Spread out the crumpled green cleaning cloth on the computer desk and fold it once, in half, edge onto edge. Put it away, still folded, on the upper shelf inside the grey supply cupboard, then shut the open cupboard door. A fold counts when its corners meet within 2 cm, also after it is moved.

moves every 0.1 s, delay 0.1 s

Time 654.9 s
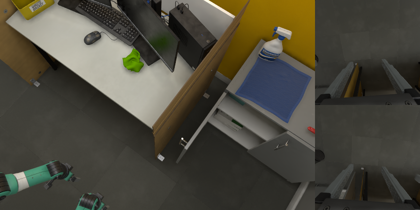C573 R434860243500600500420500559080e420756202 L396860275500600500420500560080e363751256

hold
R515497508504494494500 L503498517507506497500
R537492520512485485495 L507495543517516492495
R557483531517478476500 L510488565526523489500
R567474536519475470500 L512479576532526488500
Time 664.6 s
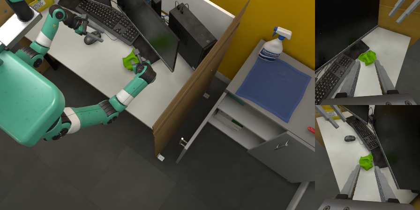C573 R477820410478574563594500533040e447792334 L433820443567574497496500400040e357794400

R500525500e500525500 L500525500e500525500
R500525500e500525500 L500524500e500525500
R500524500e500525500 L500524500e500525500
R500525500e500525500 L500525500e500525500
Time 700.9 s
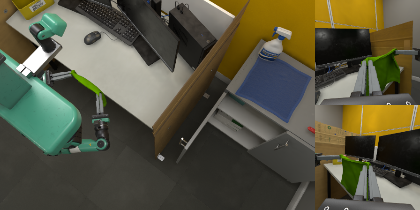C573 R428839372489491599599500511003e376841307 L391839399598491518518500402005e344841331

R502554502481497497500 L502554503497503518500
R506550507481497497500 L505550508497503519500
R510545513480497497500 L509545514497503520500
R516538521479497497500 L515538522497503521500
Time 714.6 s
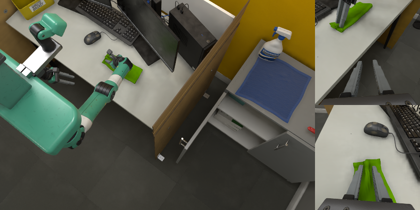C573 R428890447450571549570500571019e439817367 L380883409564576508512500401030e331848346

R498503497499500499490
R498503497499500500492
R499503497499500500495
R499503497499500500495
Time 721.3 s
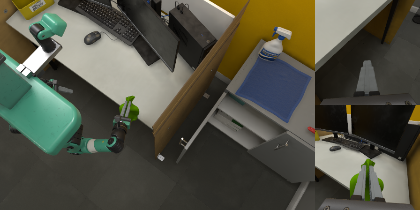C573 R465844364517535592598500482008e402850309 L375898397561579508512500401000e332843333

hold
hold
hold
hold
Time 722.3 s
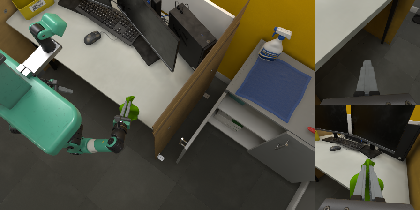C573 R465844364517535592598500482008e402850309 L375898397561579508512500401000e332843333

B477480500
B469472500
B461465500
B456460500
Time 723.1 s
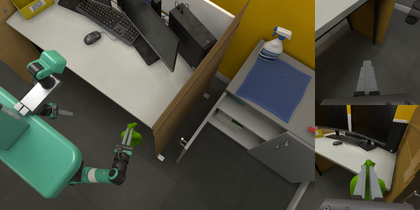C573 R468844325517535592598500482008e405850271 L378898358561579507512500401000e336843295

B464468500
B471474500
B480482500
B491491500
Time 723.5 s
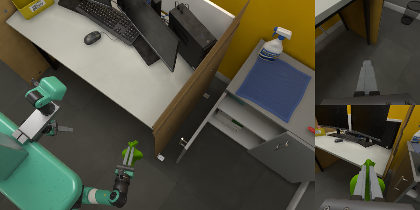C573 R470844303517535592598500482008e407850250 L380898337561579507512500401000e338843273

B499495500
B503491500
B506482500
B508471500
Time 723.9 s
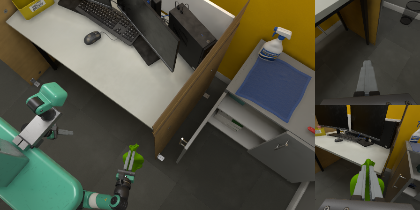C573 R472844301517534592598500482008e409850246 L381898334561579508512500401000e340843269

R503499499 B510461500
B511453500
B513447499
B515441499
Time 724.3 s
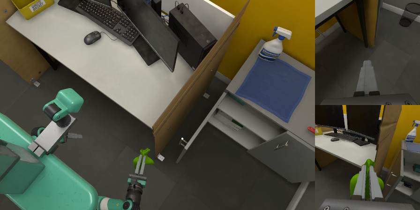C573 R487844294517534592598500482008e424850240 L397898328561579507512500401000e355843263

B516437499
B516435499
B517434499
B517434500
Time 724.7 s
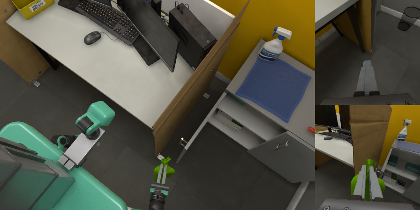C573 R513844283518534592598500481008e450850229 L423898317561579507512500401000e380843253

B516436500
B515440499
B514445499
B513451499
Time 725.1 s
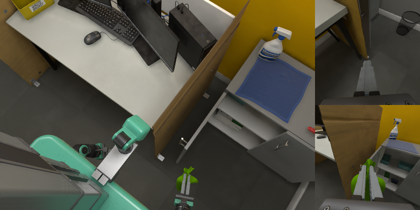C573 R540844272518535592598500481008e476850218 L450898305561579507512500401000e407843242

B511458500
B509466500
B506476500
B504486500
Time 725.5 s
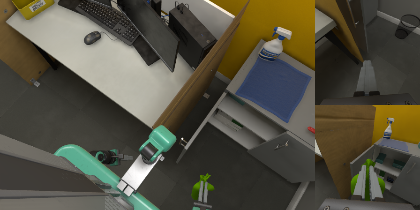C573 R558844264518535592598500481008e494850210 L468898298561579507512500401000e425843235

B502494501
B503495506
B507489515
B513481526
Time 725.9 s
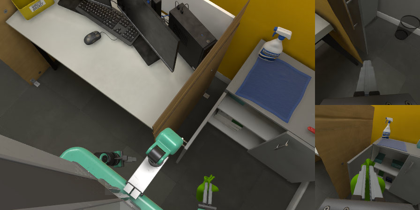C573 R562844264517535592598500482008e499850209 L471898297561579508512500401000e429843233

B518473536
B523466545
B527460553
B532455561
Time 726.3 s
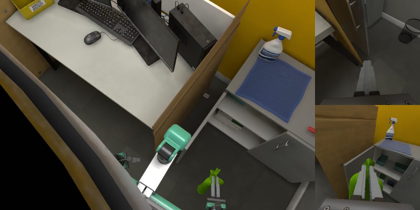C573 R571844272508535593600500491008e514850212 L478898296560579514522500403000e443843228

B535451567
B538448572
B539446575
B540445577
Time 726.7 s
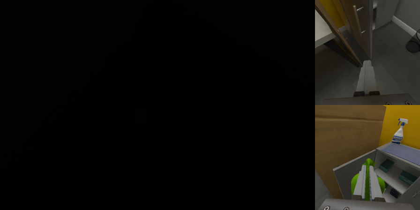C573 R589844292490535593599500511008e544850221 L492898297556579525541500409000e471843223

B541444578
B541444577
B540446575
B537449571
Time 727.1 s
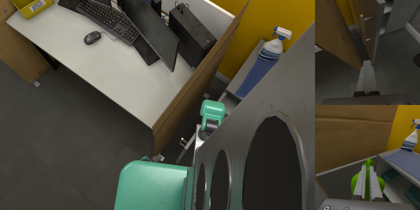C573 R603844319468535588594500534008e576850240 L508898301549579538561500421000e504843225

B534453566
B531457560
B527462553
B525470544
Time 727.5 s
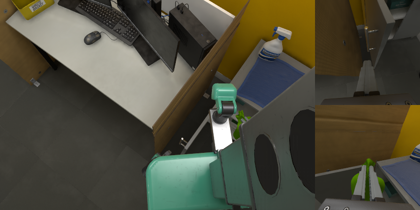C573 R610844344451535580585500552007e599850262 L520898308540579547576500435000e532843232

B521478535
R498500499500499501500 B516485525
B509491515
hold
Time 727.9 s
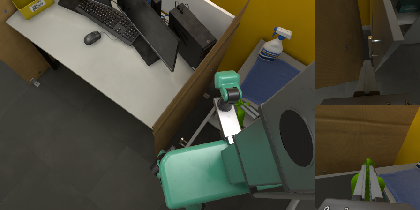C573 R610844360442534574579500561007e609850277 L525898314535579551583500444000e545843240

hold
hold
hold
R500500501
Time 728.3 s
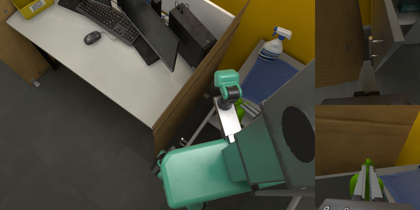C573 R609844361441534573578501562007e610850278 L525898314534579551583500445000e546843240

hold
hold
hold
hold
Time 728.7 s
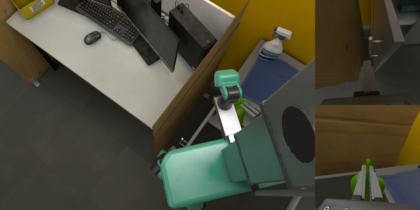C573 R609844361441534573578500562007e610850278 L525898314534579551583500445000e546843240

hold
hold
hold
hold
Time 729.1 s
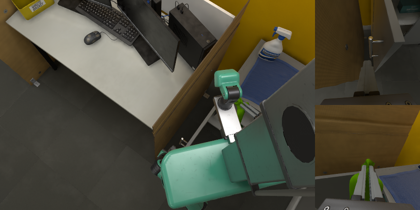C573 R610844361441534573578500562007e610850278 L525898314534579551583500445000e546843241

hold
hold
hold
R500503500 L500503500
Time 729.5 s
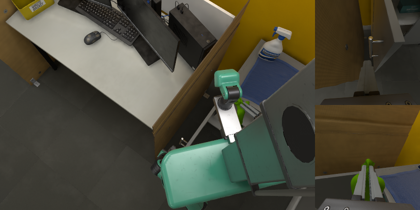C573 R610844361441534573578500562007e610850278 L525898314534579551583500445000e546843241

R500508500e500508500 L500508500e500508500
R500515500e500516500 L500515500e500516500
R500521500e501523501 L500521500e500523500
R500526500e499525499 L500526500e500525500
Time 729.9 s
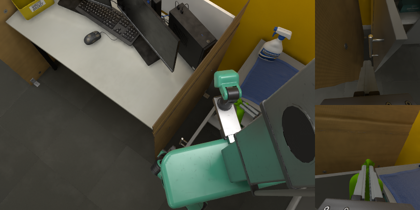C573 R610847361441534573578500562007e609853278 L525901314534579551583500445000e546845241

R500530500e498525498 L500530500e500525500
R500529500e498524498 L500529500e500525500
R500527500e499524499 L500527500e500524500
R500523500e500524500 L500523500e500524500
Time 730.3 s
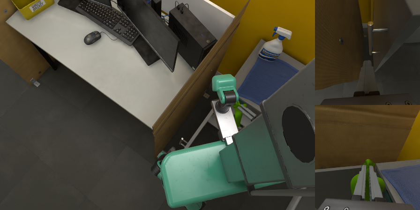C573 R610857361441534573578501562007e609861277 L525911314534579551583500445000e546854241

R500524500e500524500 L500523500e500524500
R500523500e501524500 L500523500e500524500
R500524500e500524500 L500524500e500524500
R500523500e500524500 L500523500e500524500
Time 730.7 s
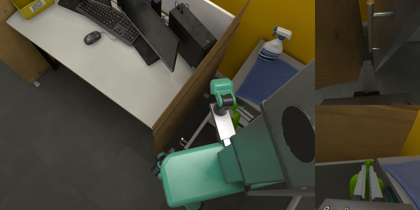C573 R610866361441534573578500562007e609870277 L525919314534579551583500445000e546863241

R500524500e500524500 L500524500e500524500
R500523500e501524500 L500523500e500524500
R500523500e500524500 L500523500e500524500
R500522500e501524500 L500523500e500524500
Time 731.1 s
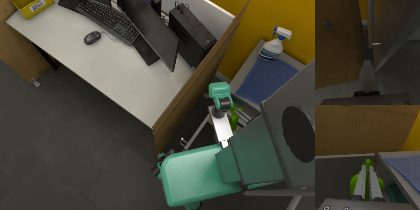C573 R610874361441534573578500562007e609878277 L525928314534579551583500445000e546871241

R500523500e500524500 L500524500e500524500
R500523500e500524500 L500524500e500524500
R500523500e500524500 L500523500e500524500
R499523500e500524500 L500522500e500524500
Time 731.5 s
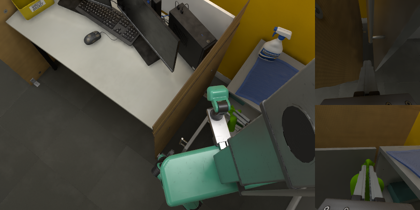C573 R610882361441534573578500562007e609887277 L525937314534579551583500445000e546880241

R499521500e501525501 L500520500e500524500
R500516500e503523503 L500516500e500522500
Re502515503 L500509500e500514500
R500503500
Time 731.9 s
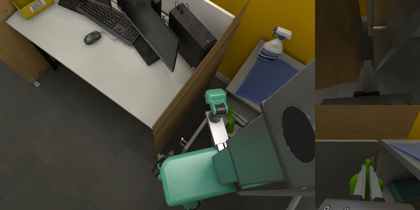C573 R609890361441534573578500562007e609895277 L525944314534579551583500445000e546888241

L500501500
hold
hold
hold
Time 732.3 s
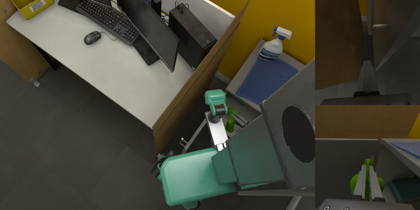C573 R609891361441534573578500562007e610897278 L525945314534579551583500445000e546889240

hold
hold
hold
hold
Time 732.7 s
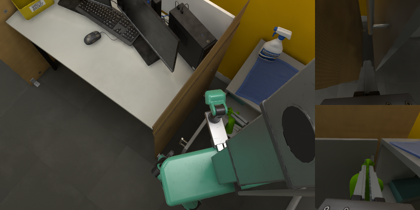C573 R610891361441534573578500562007e610897278 L525945314534579551583500445000e546890241

hold
hold
hold
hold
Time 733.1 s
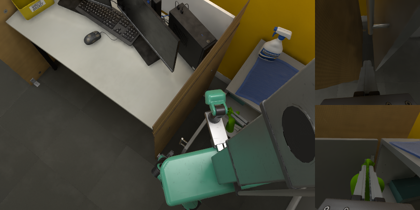C573 R610891361441534573578500562007e610897278 L525945314534579551583500445000e546890241

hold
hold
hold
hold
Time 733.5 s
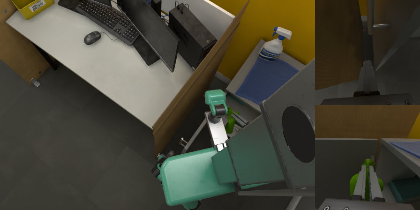C573 R610891361441534573578500562007e610897278 L525945314534579551583500445000e546890241

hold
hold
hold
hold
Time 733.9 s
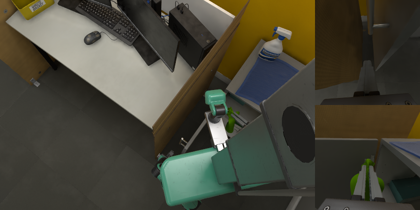C573 R610891361441534573578500562007e610897278 L525945314534579551583500445000e546890241

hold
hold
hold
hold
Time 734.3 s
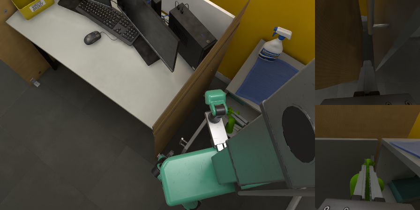C573 R610891361441534573578500562007e610897278 L525945314534579551583500445000e546890241

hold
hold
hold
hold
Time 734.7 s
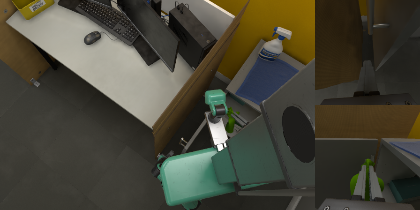C573 R610891361441534573578500562007e610897278 L525945314534579551583500445000e546890241

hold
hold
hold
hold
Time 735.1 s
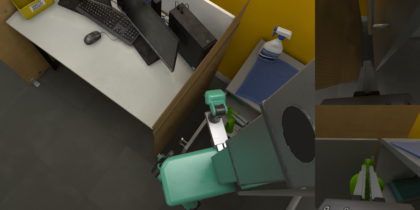C573 R610891361441534573578500562007e610897278 L525945314534579551583500445000e546890241

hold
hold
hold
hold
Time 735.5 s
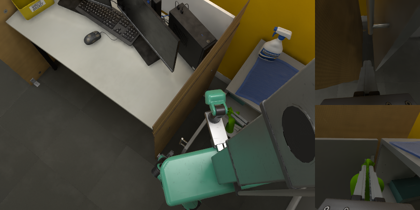C573 R610891361441534573578500562007e610897278 L525945314534579551583500445000e546890241

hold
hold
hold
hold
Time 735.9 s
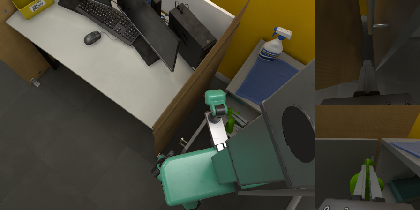C573 R610891361441534573578500562007e610897278 L525945314534579551583500445000e546890241

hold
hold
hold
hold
